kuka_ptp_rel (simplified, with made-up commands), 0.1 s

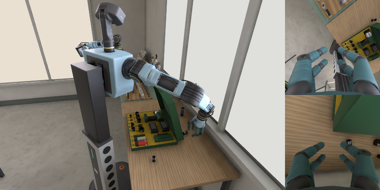R joints 40 77 -76 85 100 -55 -64, 375 -434 109, -3 25 -97, 46 86 21, 38, tips 18 -27 131, 19 27 131, -19 27 131, -19 -27 131. L joints 84 85 -64 133 104 -105 160, 331 299 437, 0 0 -100, 34 -94 0, 24, tips 19 20 131, 19 -20 131, -19 -20 131, -19 20 131. Torso joints 856. Base. Camera -451 -784 812, 63 64 -45, 71 -70 -1

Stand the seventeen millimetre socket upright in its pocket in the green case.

R: PTP_REL {A1 1.67, A2 -3.41, A3 -1.10, A4 -1.27, A5 -2.63, A6 0.28, A7 1.01}
R: GRIP(37.8)
